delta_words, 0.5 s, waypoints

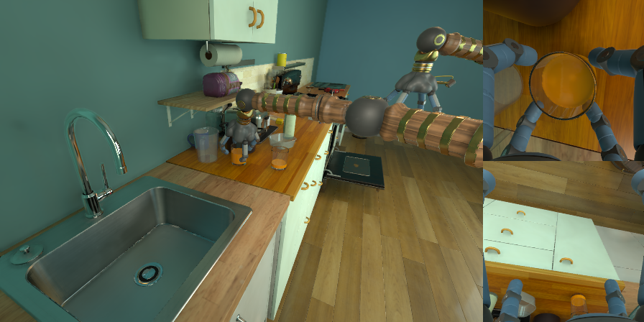R 663 246 920, 0 100 0, -86 0 -51, 195, tips 0 -110 179, 109 0 179, 0 109 179, -109 0 179. L -7 427 1003, -10 90 43, 95 -4 31, 90, tips 0 54 179, 56 0 179, 0 -55 179, -55 0 179. Camera 501, 1 44 90, 100 -2 0

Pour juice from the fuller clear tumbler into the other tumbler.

R up 1 near 1 tipaway 0 L down 25 tipaway 0 close 13t500495500i497500500m500509500r505500500
